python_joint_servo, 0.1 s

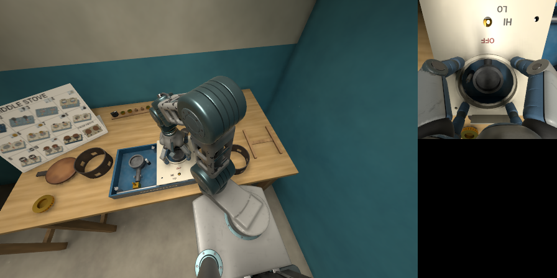R joints -38 5 -5 139 0 47 -12, 395 239 89, 0 0 -100, 70 72 0, 123, tips 0 -71 158, 72 0 158, 0 71 158, -70 0 158. Torso joints 595. Base. Head -11 55. Camera 11 150 706, 56 -11 -82, -18 -98 0
arm.servo_j([-0.669, 0.079, -0.094, 2.420, 0.004, 0.812, -0.210])
arm.gripper.move(0.123)
arm.move_thumb(0.000, -0.071, 0.158)
arm.move_index(0.072, 0.000, 0.158)
arm.move_middle(0.000, 0.071, 0.158)
arm.move_ring(-0.070, 0.000, 0.158)
torso.move(0.595)
base.move(0.000, 0.000, 0.000)
head.move(-0.186, 0.961)

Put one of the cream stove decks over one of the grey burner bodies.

arm.servo_j([-0.668, 0.079, -0.077, 2.425, 0.002, 0.793, -0.209])
arm.gripper.move(0.108)
arm.move_thumb(0.000, -0.053, 0.158)
arm.move_index(0.040, -0.002, 0.156)
arm.move_middle(0.004, 0.042, 0.157)
arm.move_ring(-0.042, -0.002, 0.157)
